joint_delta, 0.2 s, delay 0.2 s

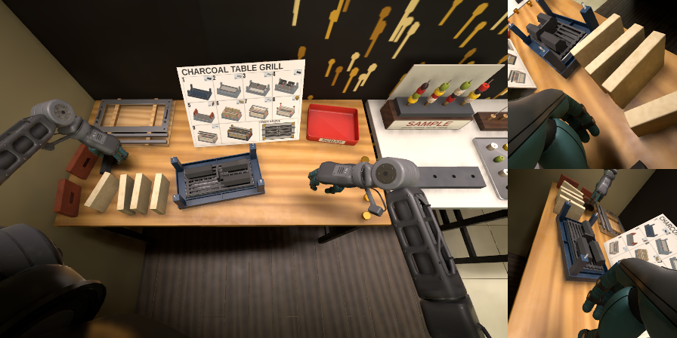R joints 47 20 -57 79 79 -72 -59, 515 3 163, 2 2 -100, -17 99 1, 20, tips 15 29 124, 24 65 125, 6 64 125, -10 40 66. L joints -47 55 36 83 88 -73 -94, 218 662 86, -16 27 -95, -47 83 31, 46, tips 15 -16 125, 24 -77 126, 6 -77 126, -10 -40 65. Torso joints 724. Base. Head 35 66. Camera 208 34 824, 33 23 -91, 58 -81 0

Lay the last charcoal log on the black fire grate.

R500500500500500500500499t500500500i500500500m499500500r500500500 L545498489381516509469501t500500500i500500500m500500500r500500499 B500500500
